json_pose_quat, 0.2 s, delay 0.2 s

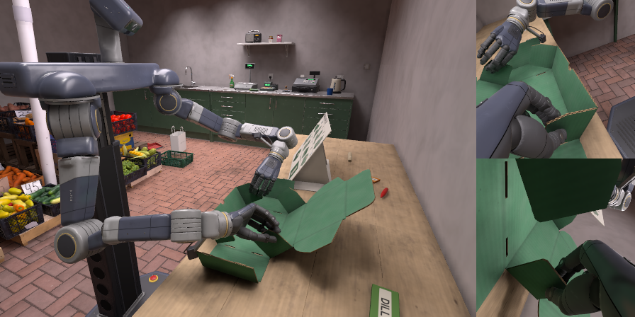R 584 -133 78, 90 14 -42, -11 99 9, 0, tips 15 41 124, 22 53 126, 7 53 126, -12 47 121, -28 49 110. L 464 130 67, -37 -10 -93, 3 99 -12, 0, tips 17 -41 123, 21 -53 124, 6 -52 125, -12 -51 121, -28 -52 109. Base. Camera 672 -700 503, -29 89 -34, 95 31 1
{"right": {"position": [0.584, -0.133, 0.078], "rotation": [0.535, -0.023, 0.842, 0.067], "gripper": 0.000, "thumb": [0.015, 0.041, 0.124], "index": [0.022, 0.053, 0.126], "middle": [0.007, 0.053, 0.126], "ring": [-0.012, 0.047, 0.121], "little": [-0.028, 0.049, 0.110]}, "left": {"position": [0.464, 0.130, 0.067], "rotation": [0.185, -0.025, -0.981, 0.056], "gripper": 0.000, "thumb": [0.017, -0.041, 0.123], "index": [0.021, -0.053, 0.124], "middle": [0.006, -0.052, 0.125], "ring": [-0.012, -0.051, 0.121], "little": [-0.028, -0.052, 0.109]}, "base": [0.000, 0.000, 0.000]}

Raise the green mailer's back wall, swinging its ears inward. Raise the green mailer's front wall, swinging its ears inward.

{"right": {"position": [0.563, -0.132, 0.070], "rotation": [0.531, -0.023, 0.845, 0.062], "thumb": [0.019, 0.068, 0.111], "index": [0.019, 0.035, 0.118], "middle": [0.005, 0.042, 0.119], "little": [-0.028, 0.050, 0.110]}, "left": {"position": [0.484, 0.129, 0.046], "rotation": [0.187, -0.023, -0.981, 0.052], "thumb": [0.017, -0.064, 0.111], "index": [0.021, -0.046, 0.121], "middle": [0.005, -0.041, 0.119], "ring": [-0.012, -0.045, 0.119], "little": [-0.027, -0.052, 0.109]}}
